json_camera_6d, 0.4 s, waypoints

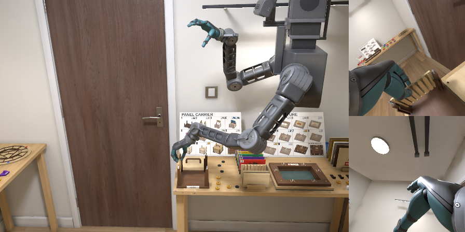R 118 -405 1534, -69 56 -46, -50 -83 -25, 96, tips 15 -12 123, 21 106 124, 4 106 125, -13 107 122. L 30 244 1769, 0 93 37, 99 5 -13, 8, tips 15 -35 125, 21 -59 125, 4 -58 125, -12 -57 122. Base. Camera 992, -3 -94 -35
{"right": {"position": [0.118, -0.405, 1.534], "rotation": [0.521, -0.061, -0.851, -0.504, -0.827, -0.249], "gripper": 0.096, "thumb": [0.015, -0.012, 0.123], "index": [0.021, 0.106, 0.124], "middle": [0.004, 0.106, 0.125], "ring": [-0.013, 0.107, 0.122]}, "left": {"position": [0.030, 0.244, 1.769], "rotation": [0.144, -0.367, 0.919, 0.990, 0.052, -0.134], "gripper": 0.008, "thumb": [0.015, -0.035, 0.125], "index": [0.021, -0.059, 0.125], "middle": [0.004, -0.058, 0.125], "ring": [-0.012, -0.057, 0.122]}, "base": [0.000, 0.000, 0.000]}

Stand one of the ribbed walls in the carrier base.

{"right": {"position": [0.118, -0.405, 1.534], "rotation": [0.521, -0.061, -0.851, -0.503, -0.827, -0.249], "gripper": 0.096, "thumb": [0.015, -0.012, 0.123], "index": [0.021, 0.106, 0.124], "middle": [0.004, 0.106, 0.125], "ring": [-0.013, 0.107, 0.122]}, "left": {"position": [0.031, 0.281, 1.783], "rotation": [0.144, -0.369, 0.918, 0.990, 0.055, -0.133], "gripper": 0.000, "thumb": [0.015, -0.039, 0.124], "index": [0.021, -0.057, 0.125], "middle": [0.004, -0.058, 0.125], "ring": [-0.012, -0.056, 0.122]}, "base": [0.000, 0.000, 0.000]}
